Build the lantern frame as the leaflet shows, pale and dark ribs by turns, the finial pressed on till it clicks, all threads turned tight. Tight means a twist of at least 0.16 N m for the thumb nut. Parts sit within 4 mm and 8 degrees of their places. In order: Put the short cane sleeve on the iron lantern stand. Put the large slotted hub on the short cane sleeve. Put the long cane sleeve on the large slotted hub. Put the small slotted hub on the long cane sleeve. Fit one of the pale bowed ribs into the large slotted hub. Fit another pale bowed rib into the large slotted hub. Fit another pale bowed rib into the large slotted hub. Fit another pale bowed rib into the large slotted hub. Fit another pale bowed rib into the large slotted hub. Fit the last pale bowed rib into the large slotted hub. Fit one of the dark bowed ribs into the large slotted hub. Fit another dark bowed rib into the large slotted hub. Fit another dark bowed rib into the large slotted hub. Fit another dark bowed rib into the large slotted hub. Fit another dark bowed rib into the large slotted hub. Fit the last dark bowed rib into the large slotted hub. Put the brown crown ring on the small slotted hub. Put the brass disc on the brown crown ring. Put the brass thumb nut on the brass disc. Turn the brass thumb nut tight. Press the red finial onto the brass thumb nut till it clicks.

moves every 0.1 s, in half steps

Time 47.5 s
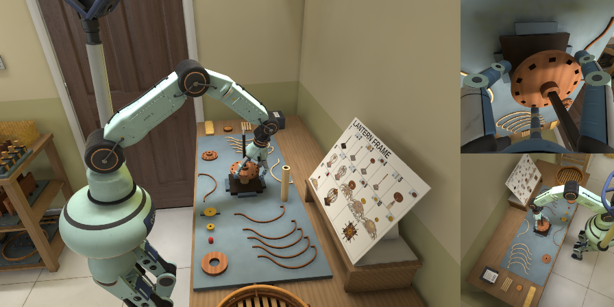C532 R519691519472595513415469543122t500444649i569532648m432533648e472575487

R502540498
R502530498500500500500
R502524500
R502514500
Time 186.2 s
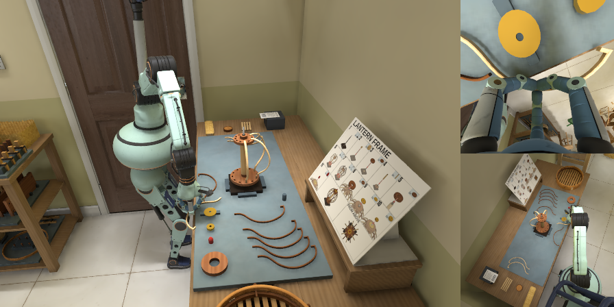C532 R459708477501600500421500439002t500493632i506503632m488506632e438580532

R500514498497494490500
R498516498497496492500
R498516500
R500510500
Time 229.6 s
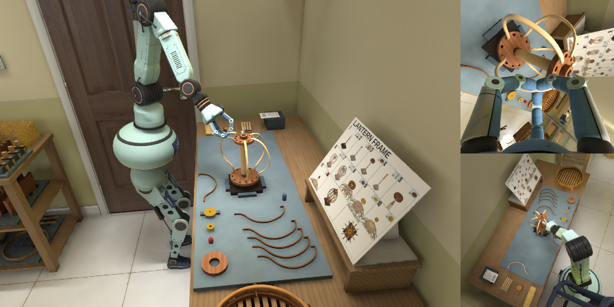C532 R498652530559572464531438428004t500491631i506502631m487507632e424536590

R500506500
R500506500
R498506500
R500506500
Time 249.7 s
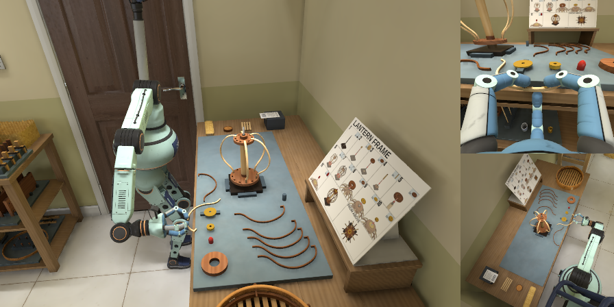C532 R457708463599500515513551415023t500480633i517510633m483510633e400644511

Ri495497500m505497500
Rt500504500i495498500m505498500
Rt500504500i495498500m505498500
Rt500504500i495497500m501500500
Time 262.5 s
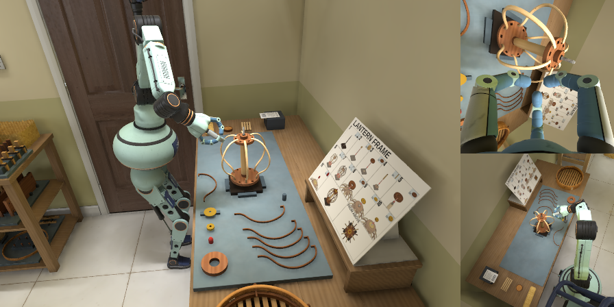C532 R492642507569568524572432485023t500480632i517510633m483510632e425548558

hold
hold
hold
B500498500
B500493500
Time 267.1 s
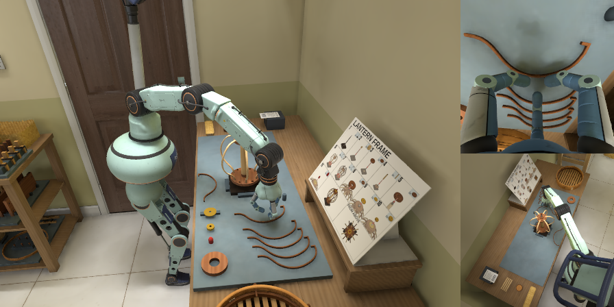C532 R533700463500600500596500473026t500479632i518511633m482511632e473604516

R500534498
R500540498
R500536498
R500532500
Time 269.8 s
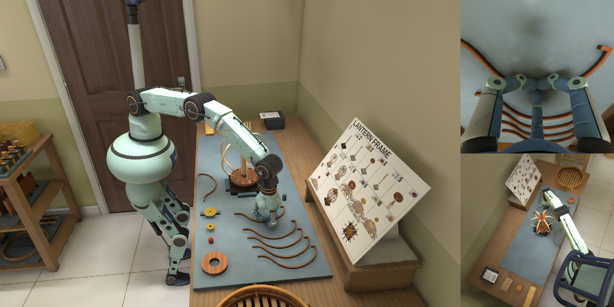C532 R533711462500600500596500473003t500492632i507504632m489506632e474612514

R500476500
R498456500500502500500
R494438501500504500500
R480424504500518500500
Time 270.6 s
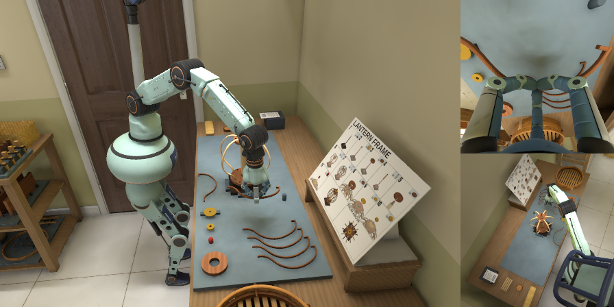C532 R521681465505600498581495442003t500492632i507503633m489506632e465581519

R435416511497552492500
R425428514499554492500
R413444517501556494500
R406464520502556496500
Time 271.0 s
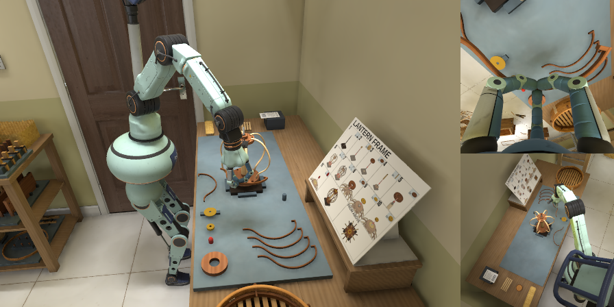C532 R504667467509599494550490414003t500492632i507503633m489506632e452561527

R402480522504556498500
R398490525506558499500
R398498523506558499500
R397502519504558500500
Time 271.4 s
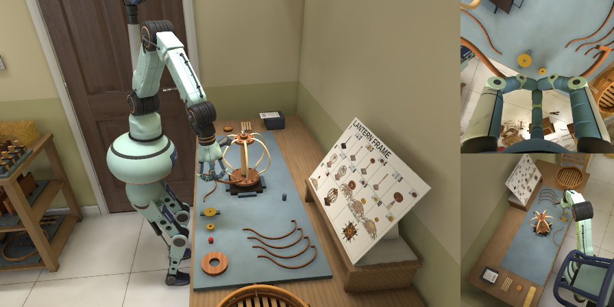C532 R485665472509599493514492401003t500492632i507503633m489506632e440550533

R399506519502558500500
R407520518504560500500
R419538517506562499500
R441562512506560501500
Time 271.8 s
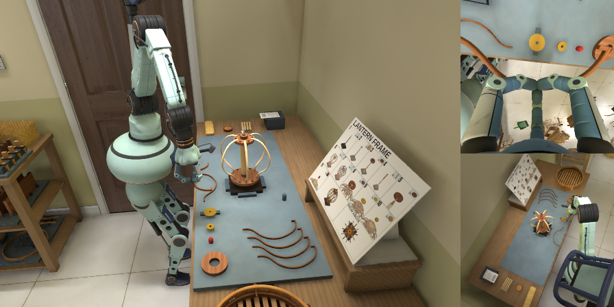C532 R465669475507599493469495405003t500492632i507503633m489506632e432546535

R461584510508556503500
R481598506508550503500
R494604501509544505500
R502600500507538505500
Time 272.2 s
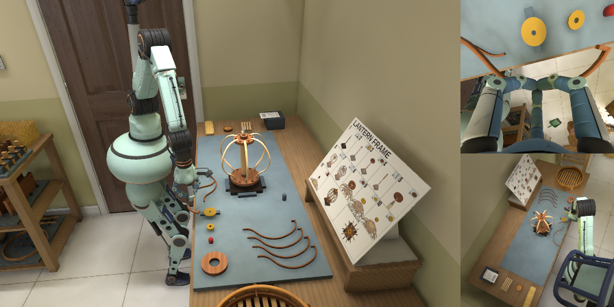C532 R459690477502600497436500424003t500492632i507503633m489506632e438555523

R502592500504534504500t500507495m509495494
R500570500502526502500
R500546500500518500500
R500524500498510500500
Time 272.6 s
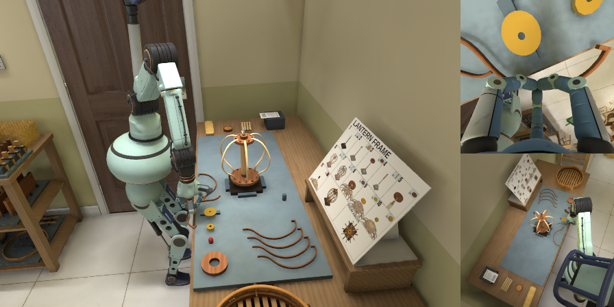C532 R459706477500600500421500439003t500492632i507503633m489506632e443565514

R500510500
hold
hold
R500500500
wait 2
R502508502499500494500
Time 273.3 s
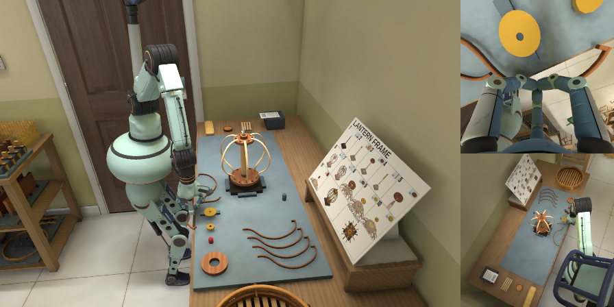C532 R459707477500600499420499440003t500492632i507503633m489506632e444566514

R500514500499500490500
R498518500497500492500
R498518500
R500512500
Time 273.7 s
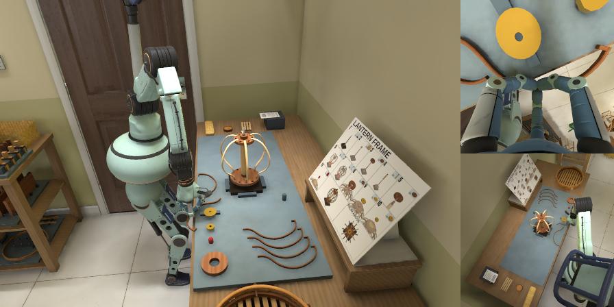C532 R459711477505600498420502440003t500492632i507503633m489506632e444568512

Rt500505496i493496495m507496496
Rt500502499i497499499m502499499
Rt500499500i501501500m499500500
Rt500497500i503502500m497502500
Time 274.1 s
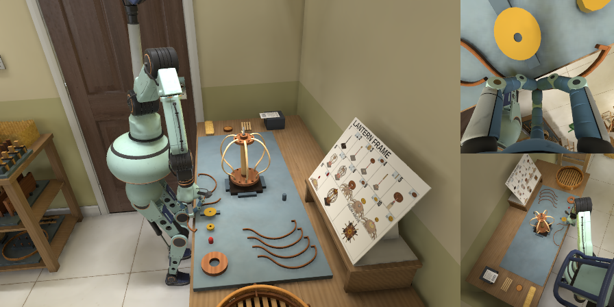C532 R459711477505600498420502440004t500492633i507504633m488507633e444568512

Rt500494500i505503500m496502500
Rt500487500i511507499m491506499
Rt500490500i509506500m493504500
Rt500492500i506504500m498502500
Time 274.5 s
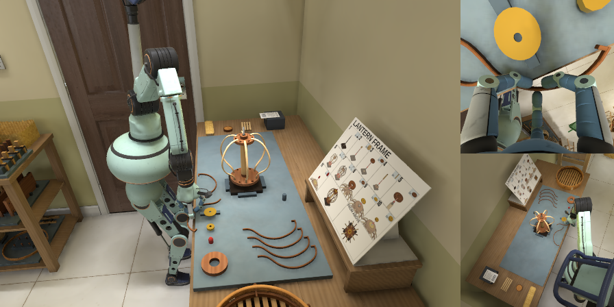C532 R459711477505600498420502440023t500481632i516509632m481511632e444569512

Rt500498500
Rm502499500
hold
hold
R498484500
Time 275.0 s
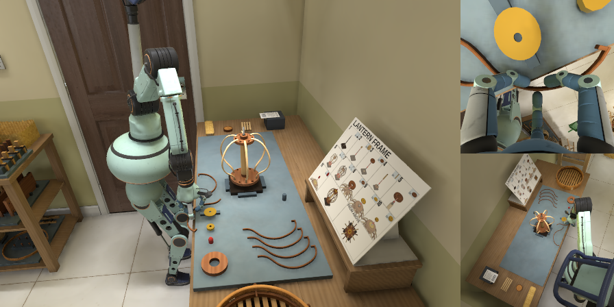C532 R459711477505600498420502440025t500479632i518510632m482511632e444569512

R496468498504498498500
R493464489515492490500
R488470479528484483500
R483478474535480470500
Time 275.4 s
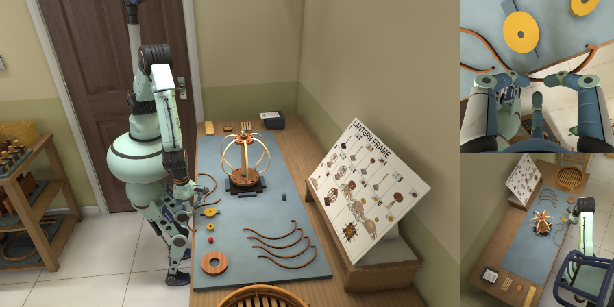C532 R458704475511599509425514436025t500479632i518510632m482510632e438566510

R483486472534480458500
R483490472529482449500
R483492474522486445500
R486494477516490442500
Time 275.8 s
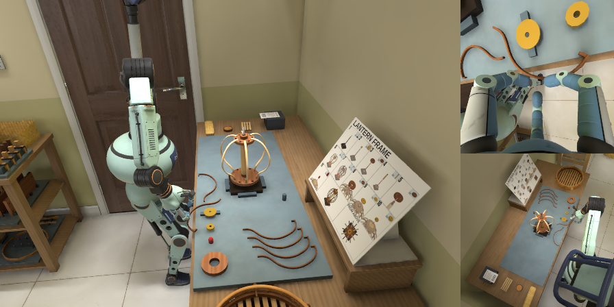C532 R455701470536588530442547433025t500479632i518510632m482510632e425575498

R486496479510492441500
R486496481504494439500
R486496481499496438500
R488498483493500438500
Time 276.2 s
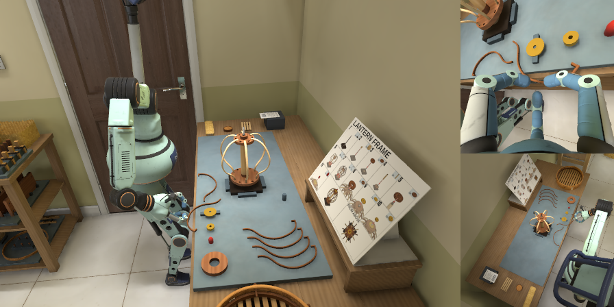C532 R453699466571559538477571434025t500479632i518510632m482510632e412588488

R488498483489502439500
R488498485486504439500
R489498487482508442500
R491500489480510448500
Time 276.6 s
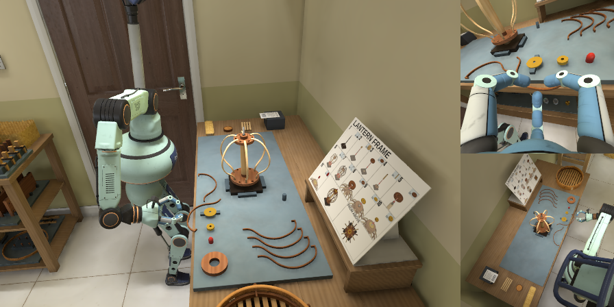C532 R451697462591526532506567426025t500479632i518510632m482510632e402603482

R491500489479510452500
R495500490482510462500
R495500494487508473500
R498500496492506485500
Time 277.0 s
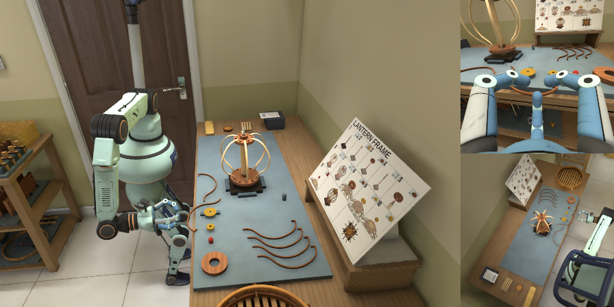C532 R450696460597503524519553417025t500479632i518510632m482510632e398615480

R500500498497502492500
hold
hold
hold
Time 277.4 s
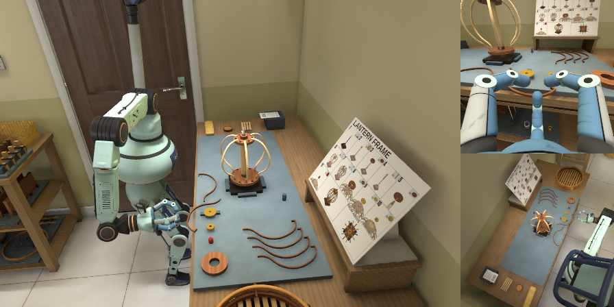C532 R450696459597500523520551417025t500479632i518510632m482510632e398616479

R500518502
R502536502
R506548501
R510552503
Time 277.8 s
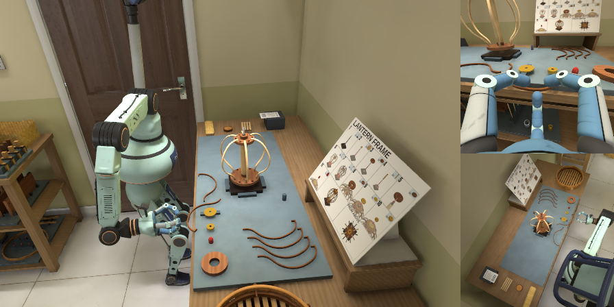C532 R450703460597500523520552417025t500479632i518510632m482510632e398623479

R519538506498502498500
R529520509
R531510509
R527504507
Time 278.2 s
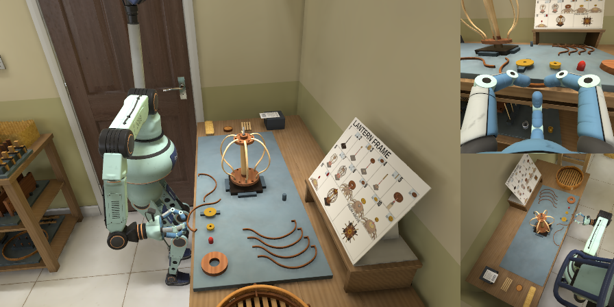C532 R456708461597499522520551416025t500479632i518510632m482510632e402628479

R517500504
R508500501
R502500500
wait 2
Rt500505500i496498500m504498500
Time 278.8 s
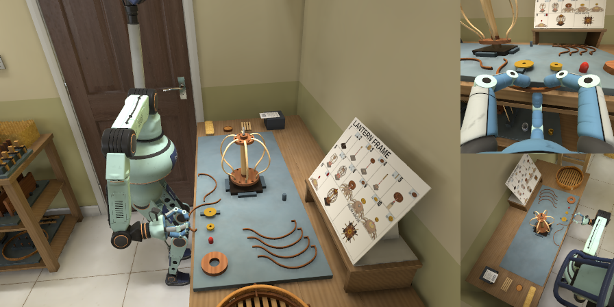C532 R458708462597499522520551416025t500479632i518510632m482510632e404627479

hold
Ri496498500m504497500
Rt500504500i496497500m504497500
Rt500504500i496497500m504497500
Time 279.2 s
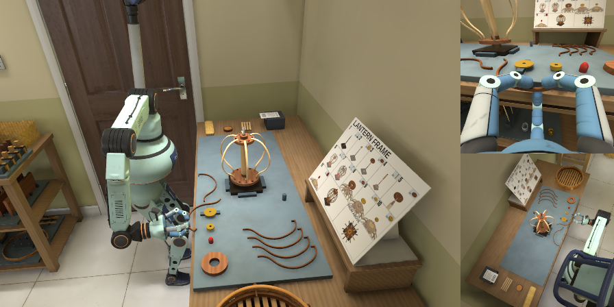C532 R458708462598499522520551416015t500484632i514508633m486508633e404627479

Rt500504500i496497500m504498500
Rt500499500i495498500m500501500
Ri495498500
Rt500500499i499500499m502499499
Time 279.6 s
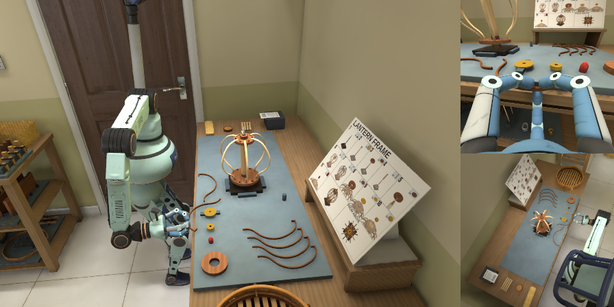C532 R458708462598499522520551416011t500486633i510505633m487508634e404627479

Rt500503498i497499497m505497497
Rt500504499
hold
hold
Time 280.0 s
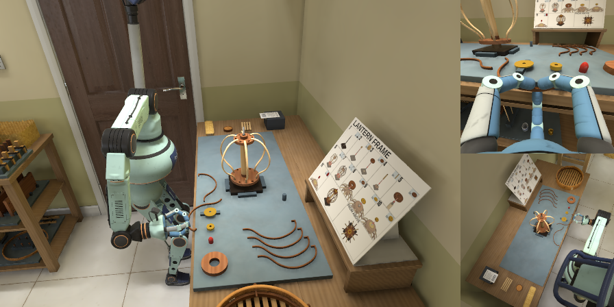C532 R458708462598499522520551416009t500488632i510504632m488507633e404627479

Rt500503498i495499497m507496496
Rt500505497i492497495m510494494
Rm511494493
Rt500505497i492498495
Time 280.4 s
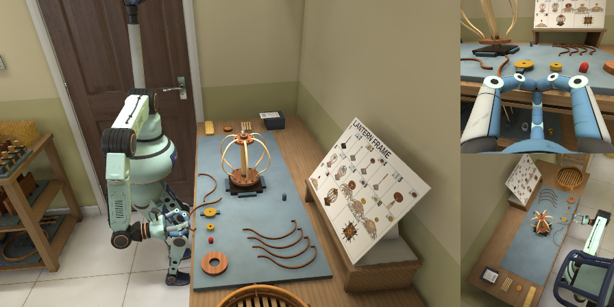C532 R458708462598499522520551416005t500490631i508502630m488507633e404627479

Ri493500497
hold
R500498500
R502488500i493501497m510493493
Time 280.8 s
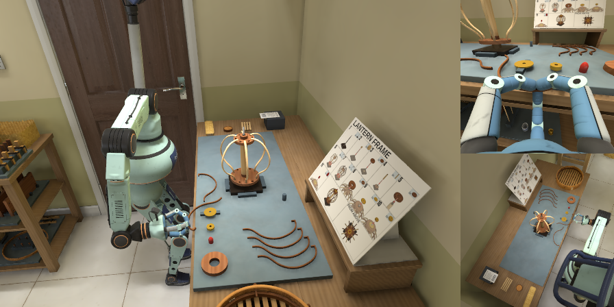C532 R458708462598499522520551416005t500490631i508502630m489507633e404627479

R504472500
R512452501502498502500
R520436502504496504500
R518414500509488509500
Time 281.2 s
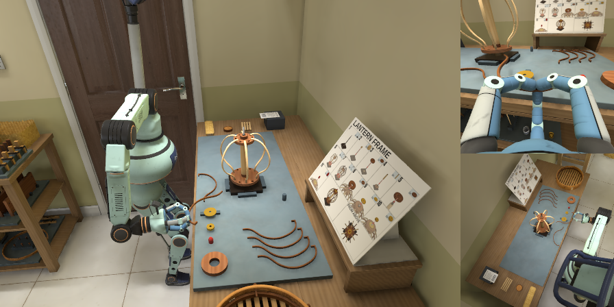C532 R460701462597500523520552417005t500490631i507502630m488507633e406617479

R510400499516480518500
R504390498519476526500i493502497m511493492
R502388498517476530500
R502386498514476535500
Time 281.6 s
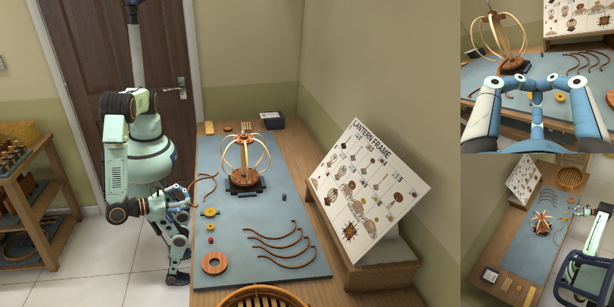C532 R462679462592511536521564426004t500490631i507502630m488507633e409594485

R502388498510478537500
R502388498506484540500
R502386500502488542500
R502386502499492544500t500503498i493503498
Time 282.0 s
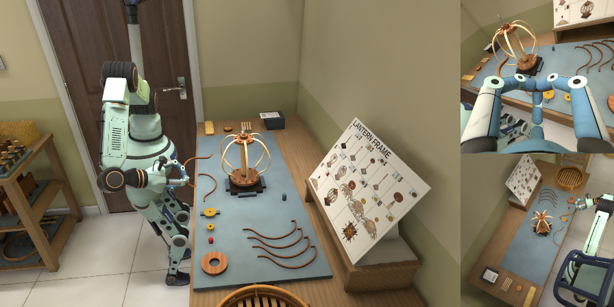C532 R462655462580534549511573432004t500490631i507502630m488507633e413572497

R504386500495494545500
R504386502491500545500
R509390505489506547500
R520394520490508553500
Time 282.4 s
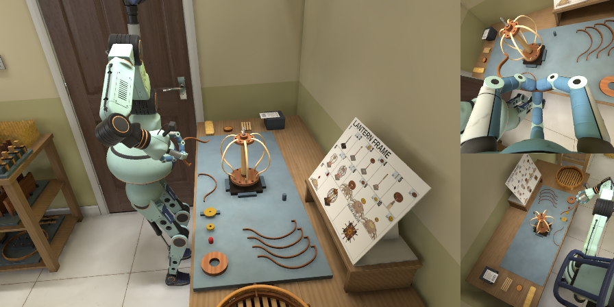C532 R462631462563562548487569429005t500490631i507503631m488507633e416555514

R536406538492510557500
R553432561494510555500
R562460576495510551500i494503498m511492491
R567480583497508547500
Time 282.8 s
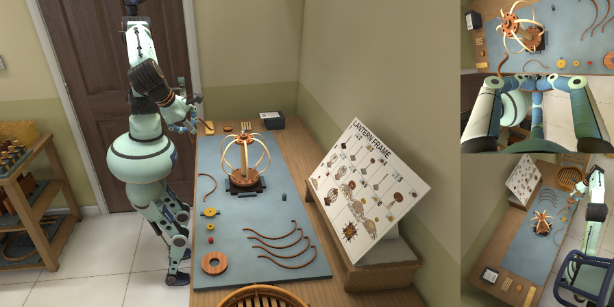C532 R472614474532587539453550427005t500490631i507503631m488507633e424545531

R572492587494504543500
R574498587490502539500
R572500587488502537500
R572500589483502534500
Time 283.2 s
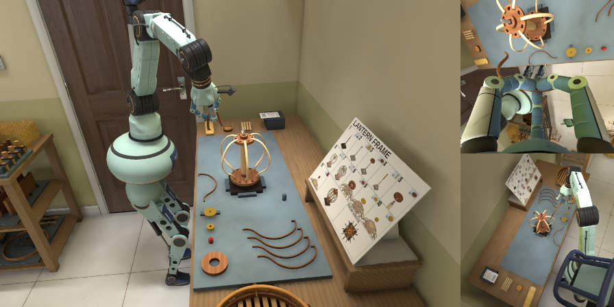C532 R486613493504595532439528426005t500490631i507503631m488507633e432542543

R572498589479502528500m512493490
R572498589474504525500
R570500587472504521500
R570500587471504515500
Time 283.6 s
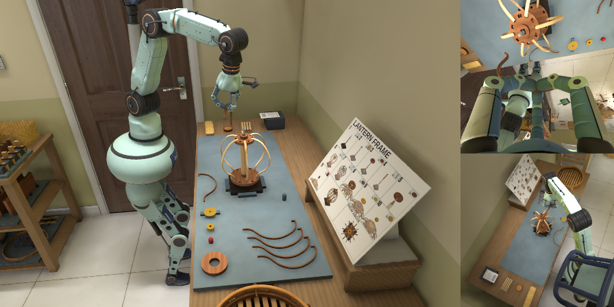C532 R501613512485598513435500424005t500490631i507503631m488507633e439542553

R570500587469504511500
R570502587467506508500
R570510587464508504500
R563532580462512502500
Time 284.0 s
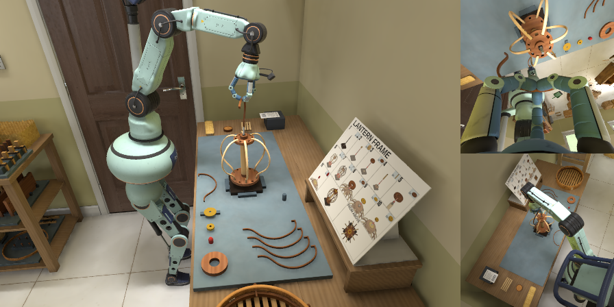C532 R514613528479598492433480429005t500490631i507503631m488507633e446544563

R556556571458516502500
R540580552456520507500
R523598532457522509500
R514606517459520508500
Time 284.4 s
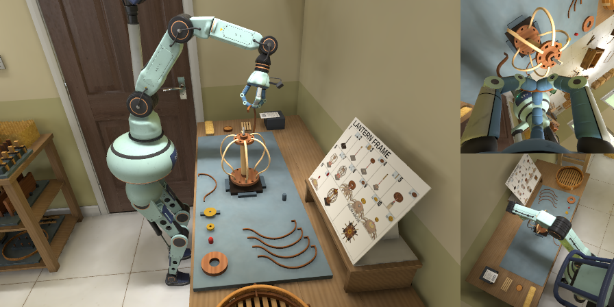C532 R525630542471588462425454452005t500490631i507503631m488507633e459551571

R507602507462516506500
R502578502472512503500
R500550502482506502500
R498526500490502501500
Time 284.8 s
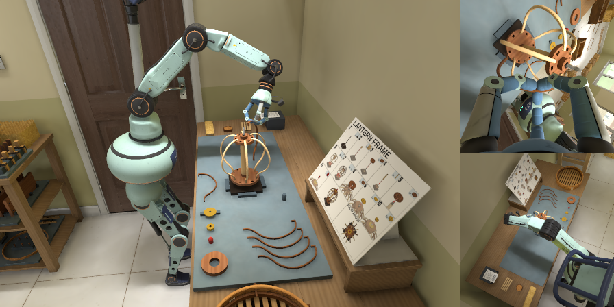C532 R525646542464577447423443470005t500490631i507503631m488507633e469561574

R500512500
hold
R500500500500500500500
Ri495503499m513493489
